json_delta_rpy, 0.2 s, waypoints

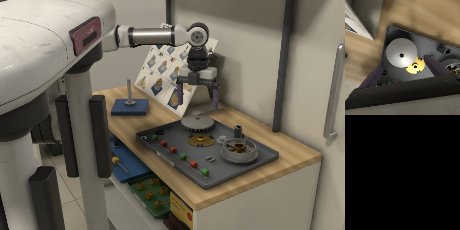R 601 -369 98, 0 -1 -100, -36 -93 1, 110. Base. Camera -541 -380 558, 91 8 -40, 8 -100 -1

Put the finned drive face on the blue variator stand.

{"arm": {"position": {"x": 1.1, "y": 0.8, "z": -8.0}}}
